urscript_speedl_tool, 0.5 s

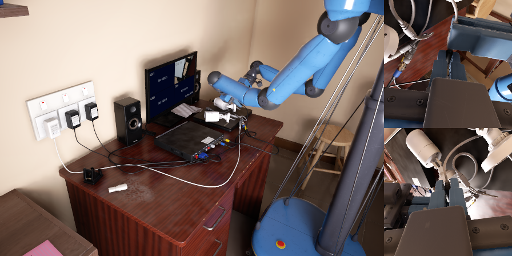R 253 590 1418, -53 71 -46, 53 70 47, 10. L 273 588 1376, 66 69 30, 54 -71 45, 9. Base. Camera 708, 2 48 88, 100 -3 0

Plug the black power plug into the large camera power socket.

speedl(in_tool([0.000, 0.000, 0.000, 0.00, 0.00, 0.00]), a=5) # right
rq_move(255) # right
speedl(in_tool([-0.002, 0.001, -0.008, 0.00, 0.00, 0.00]), a=5) # left
rq_move(255) # left
set_base([0.000, 0.000, 0.000])
